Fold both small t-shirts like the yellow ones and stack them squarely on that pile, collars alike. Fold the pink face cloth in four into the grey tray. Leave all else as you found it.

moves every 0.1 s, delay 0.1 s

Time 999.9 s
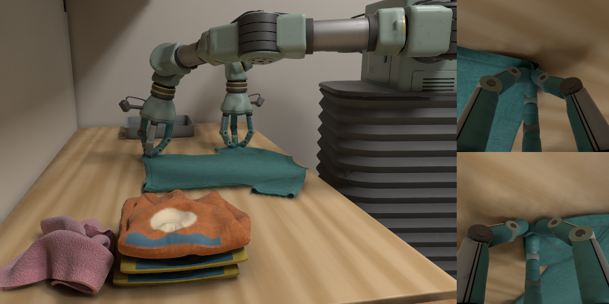C513 R506566548500600500514500401010t500485645i511506644m489506644e528492613 L449564519475597506417475550000t500505647i509495647m499496643e517493470

Rt500512495i487492492m514492492
Rt500515492i481489486m520489486
Rt500519489i477487482m524487482
Rt500519488i476486481m524487481
Rt500519488
Rt500519488i476486480m525486480
R501500499
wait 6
R502494498 L502496498501500500500
R502487497501500500500 L502493498502500500500
R502481496 L502491497503500501500
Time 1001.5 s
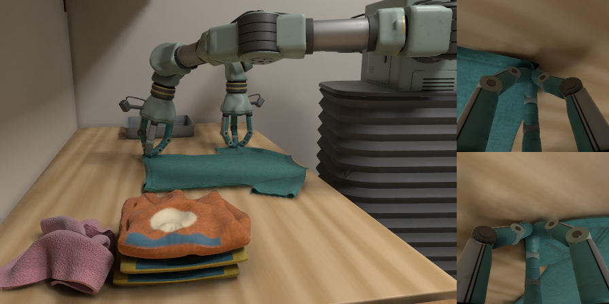C513 R506566548500600500514500401001t500491644i507504643m492504643e528492613 L449564519475597506417475550000t500505647i509495647m499496643e517493470

R502478494 L502490497503501501500
R502477493501500500500 L502490497503501501500
R503477491 L502490497503501501500
R503477490501500500500 L502491496503500501500
R503477489501500500500 L502491495504500501500
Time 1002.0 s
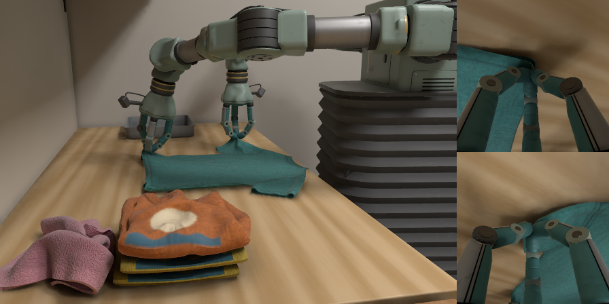C513 R506558546500600501514501401001t500491644i507504643m492504643e527485611 L449560518474596510417472549000t500505647i509495647m499496643e516491466

R503477487502500500500 L502490494504500500500
R504477485 L502490493504501500500
R504478483502500500500 L503490493505501501500
R505478481 L503491491505501501500
R505478477502500500500 L503491489506501501500
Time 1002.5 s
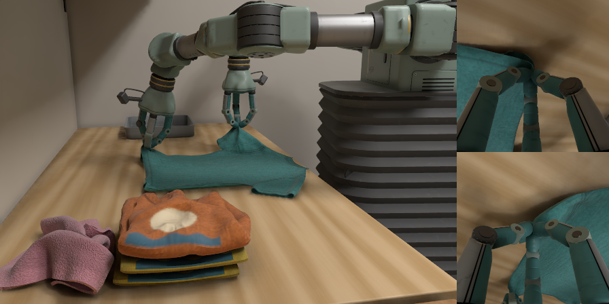C513 R507549541500600503514503401001t500491644i507504643m492504643e525477605 L449557516473595515418469548000t500505647i509495647m499495643e516489460

R507478472503500501500 L504491487507501501500
R507479466503500501500 L505491484508501501500
R509480462503500501500 L505492482508501501500
R509483459503500500500 L505493481508501501500
R509486459503500501500 L505494482508501501500
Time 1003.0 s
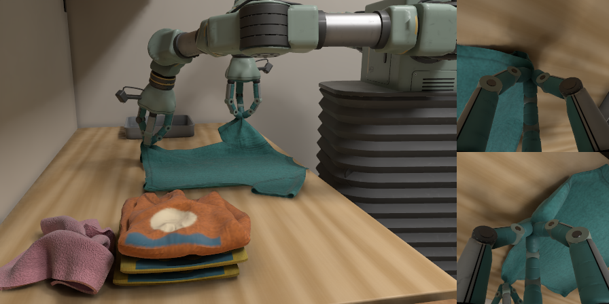C513 R509540529499600507514507401001t500491644i507504643m492504643e523468592 L450553511472593525419463546000t500505647i509495647m499495643e517489448

R509492461503500501500 L505496483508501500500i468518472
R509497463503500501500 L504498484508501500500
R509504464503500501500 L504501485507501500500
R508509465503500501500 L504503486507501501500
R508513466502500502500e498511460 L504504486507501501500
